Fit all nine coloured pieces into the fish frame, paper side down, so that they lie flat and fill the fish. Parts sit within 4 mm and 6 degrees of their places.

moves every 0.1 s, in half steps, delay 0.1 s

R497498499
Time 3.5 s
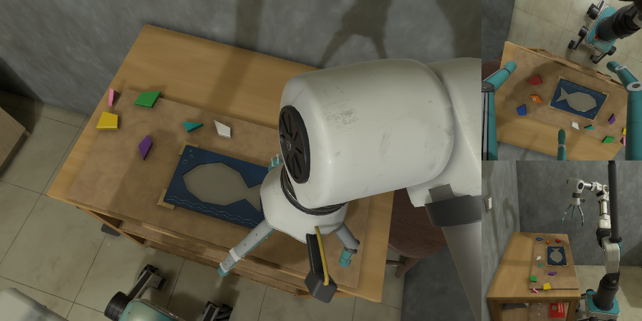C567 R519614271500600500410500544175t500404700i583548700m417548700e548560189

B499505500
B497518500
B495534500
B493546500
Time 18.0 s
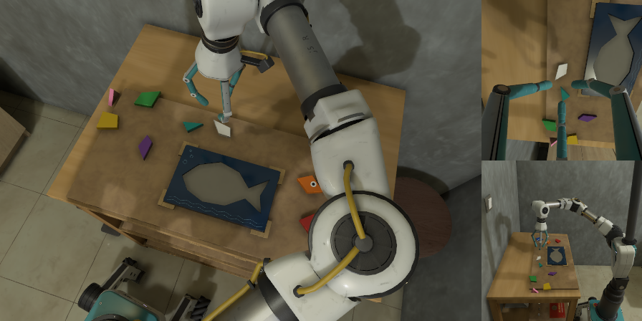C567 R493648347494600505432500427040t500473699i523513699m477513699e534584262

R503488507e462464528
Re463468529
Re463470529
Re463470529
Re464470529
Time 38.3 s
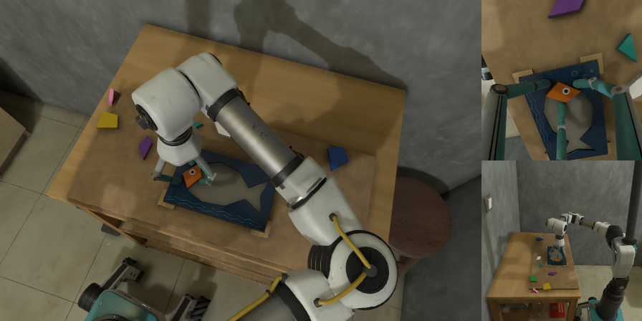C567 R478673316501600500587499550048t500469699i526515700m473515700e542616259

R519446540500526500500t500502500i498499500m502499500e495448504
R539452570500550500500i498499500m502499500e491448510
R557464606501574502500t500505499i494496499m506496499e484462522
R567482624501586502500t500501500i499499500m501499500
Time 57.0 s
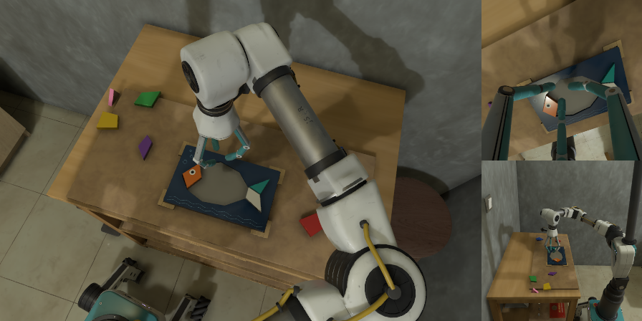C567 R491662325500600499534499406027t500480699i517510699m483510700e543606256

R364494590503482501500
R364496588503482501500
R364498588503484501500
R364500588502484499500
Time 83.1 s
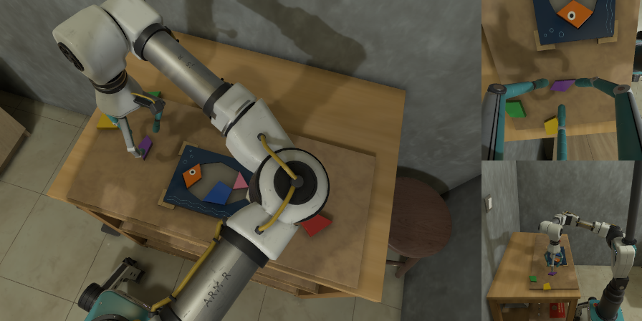C567 R447664337501600499422500437055t500466699i529517700m471517700e520606284

R375510583503450501500
R400514565503460501500
R429522546503472501500
R457522527503482501500
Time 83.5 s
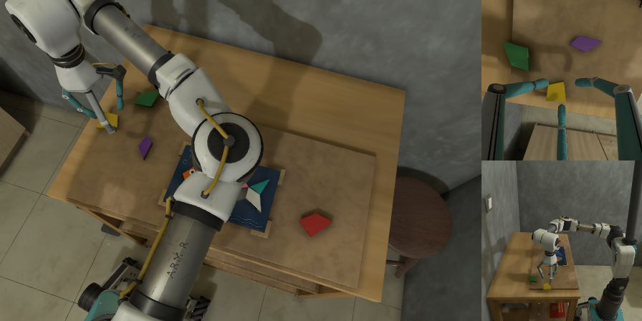C567 R426666350500600499443500418055t500466699i529517700m471517700e498606298

hold
hold
hold
hold
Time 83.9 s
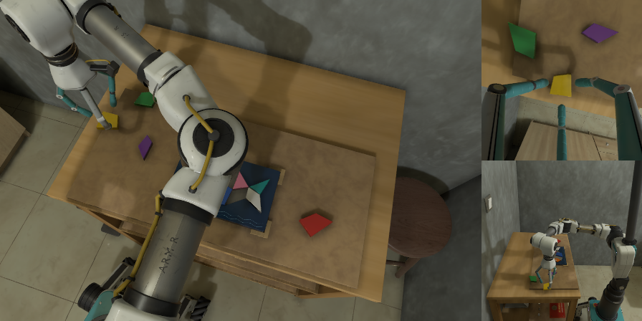C567 R423668353500600500447500415055t500466699i529517700m471517700e493608300

R497506499
R497514499
R497522499
R498524501
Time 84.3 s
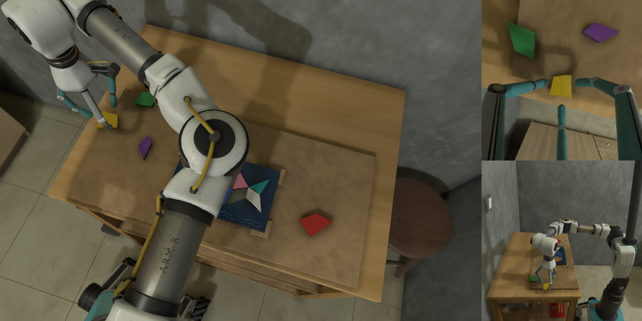C567 R423670353500600500447500415055t500466699i529517700m471517700e494608300

R498524501
R499522498
R499518498
R497512499
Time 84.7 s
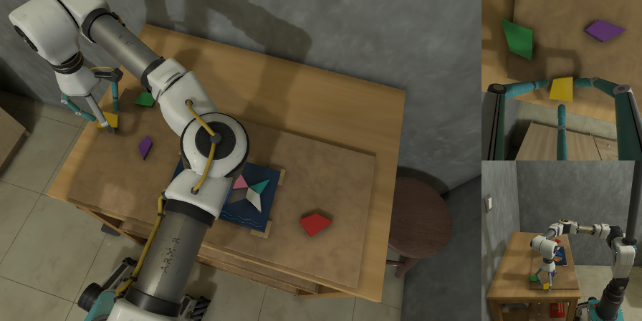C567 R423674353500600500447500415055t500466699i529517700m471517700e494610300

R497506499
hold
hold
hold
Rt500505500i496497500m505497500
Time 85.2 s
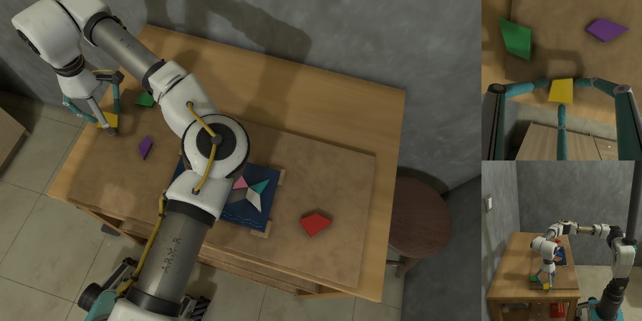C567 R423675353500600500447500415055t500466699i529517700m471517700e494611300

hold
Rt500505500i496497500m505497500
Rt500505500i496498500m504497500
Rt500501500i499500500m502499500
Rt500504499i494497498m506497498
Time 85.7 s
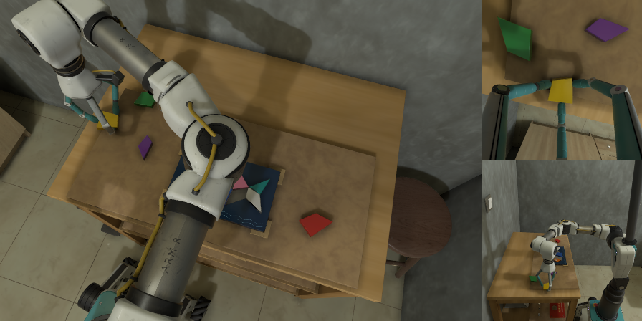C567 R423675353500600500447500415044t500472700i525514700m476514700e494611300

R499488498500498500500
R501468497500496500500t500505499i494496499m506496498
R512452493500478500500
R531450482500452500500
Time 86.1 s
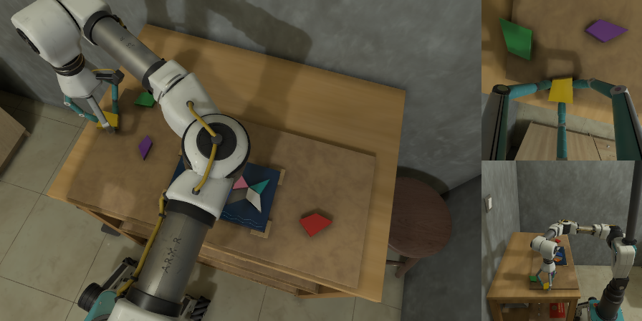C567 R423674353500600500448500415042t500472699i524514699m477513699e494611300

R553458471500424500500
R568468462500402500500
R574476459500392500500
R577482458499386498500
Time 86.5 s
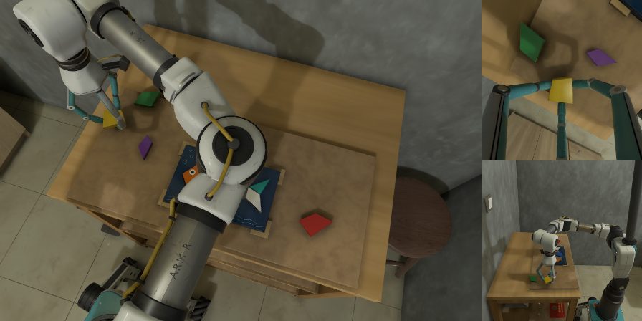C567 R431667349499600500482500402042t500472699i524514700m477513699e502608296

R577486458499386498500
R577488458499384498500
R577490456500384500500
R577492456500384500500
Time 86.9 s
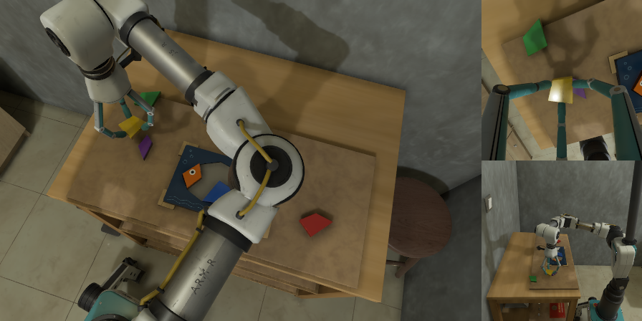C567 R444664342500600500546500411042t500472699i524514700m477513699e514608289

R578496458499384498500e566504445
R578498458499384498500e563486440
R577498458499384498500e562486436
R577498458498384501500e559494435
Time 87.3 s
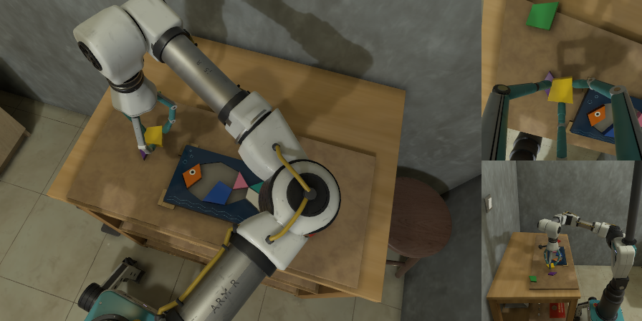C567 R458664335500600500591500459042t500472699i524514700m477513699e525608280

R577500456498384501500
R578502458497384499500
R576504458499386498500
R576504458499386498500
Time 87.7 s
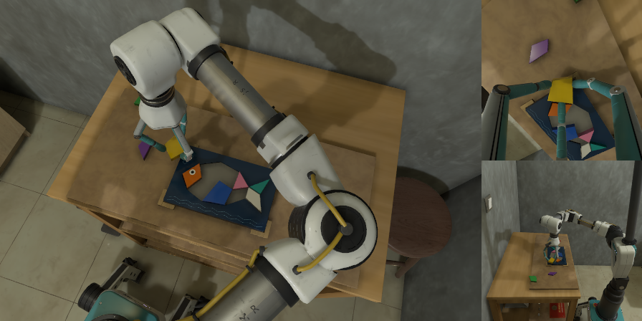C567 R471664328499600500597501525042t500472699i524514700m477513699e535608269

R570508461500394500500i495495498m505497499
R564508466500404500500
R549514472500424500500
R533522481499446498500
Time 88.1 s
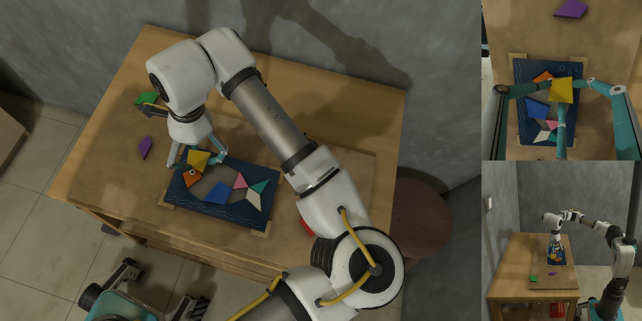C567 R484665322500600500564500577042t500472699i525513699m477513699e543611258

R519522488499468498500
R506514493499484498500
R501504497
hold
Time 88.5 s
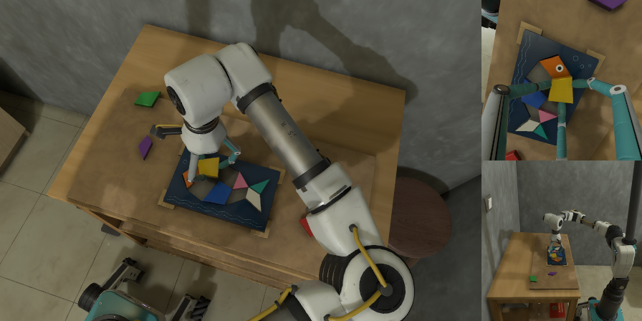C567 R489669319500600500543500590042t500472699i525513699m477513699e545613253

hold
R497498499
hold
R499498498501502502500
R502500499501506502500
R502504499i494497499m504496499
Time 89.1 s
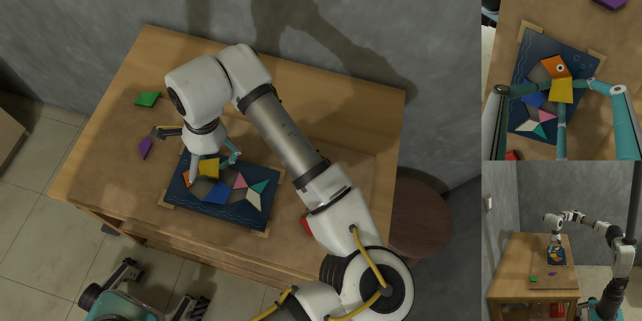C567 R489669319500600500542500591042t500472699i525513699m477513699e545613253

R500508500
R498508501
R497508499
R497508499
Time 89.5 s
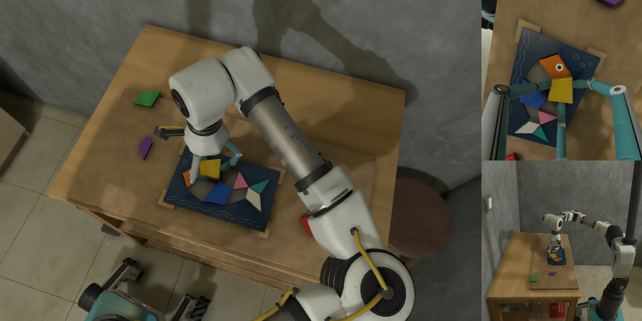C567 R489671319499600500545500589042t500472699i524514700m477513700e545614252

R497508499
R497506499
R497504499
hold
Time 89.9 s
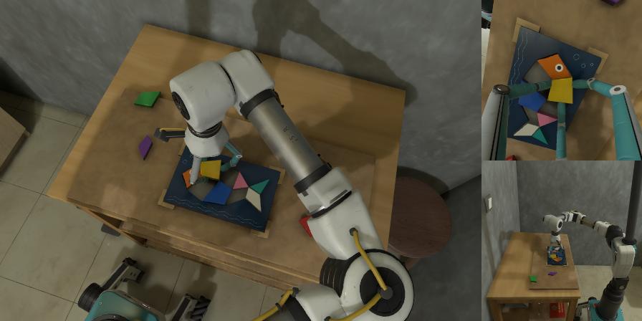C567 R489672319499600500545500589042t500472699i524514700m477513700e546615252

hold
hold
Rt500504499i496496499m504498499
Rt500501500i499499500m501499500
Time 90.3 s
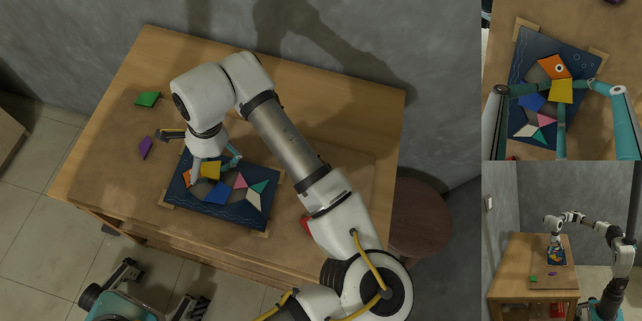C567 R489673319499600500545500589042t500472699i524514699m477513700e546615252

Rt500499500i501500500m499500500
R497498499t500499500i501501500m499501500
Rt500498500i502501500m498501500
Rt500498500i502501500m498501500
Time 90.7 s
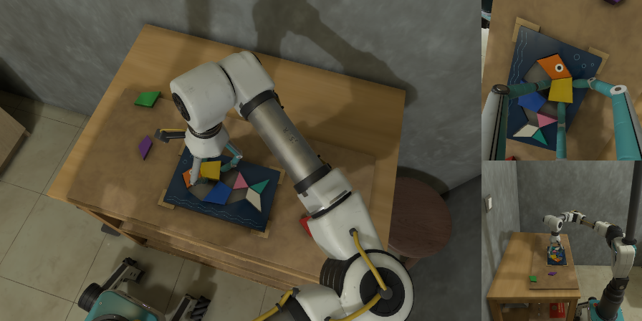C567 R489673319499600500545500589045t500471700i526515700m475514700e546615252

Rt500496500i503502500m496503500
hold
hold
hold
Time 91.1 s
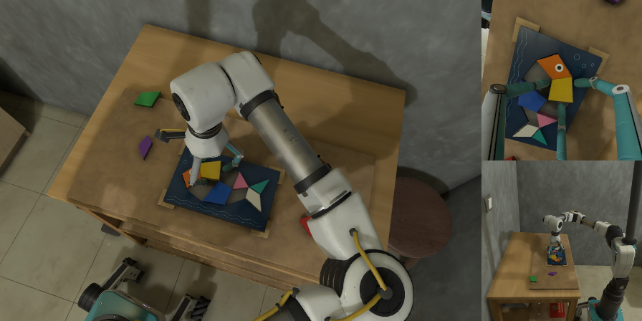C567 R489673319499600500545500589054t500467700i529517700m471517700e546615252

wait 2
R501478497t500499500i501501500m499500500
R511460491500502500500
R542450475500508500500e519474454
R579454455500516500500e531480421
R612466436500522500500
